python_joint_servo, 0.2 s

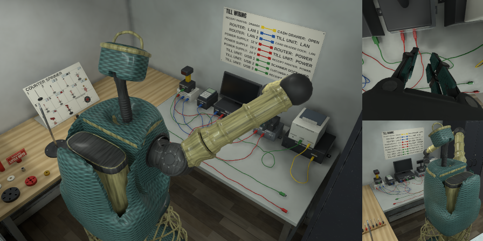R joints 136 39 21 105 -62 -51 66, 732 -357 163, 4 -3 -100, -50 -87 1, 30. Torso joints 679. Base. Camera -584 -715 1314, 62 44 -65, 56 -83 -3
arm.servo_j([2.369, 0.674, 0.361, 1.838, -1.086, -0.882, 1.148])
arm.gripper.move(0.030)
torso.move(0.679)
base.move(0.000, 0.000, 0.000)

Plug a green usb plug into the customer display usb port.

arm.servo_j([2.439, 0.705, 0.265, 1.912, -1.104, -0.844, 1.291])
arm.gripper.move(0.031)
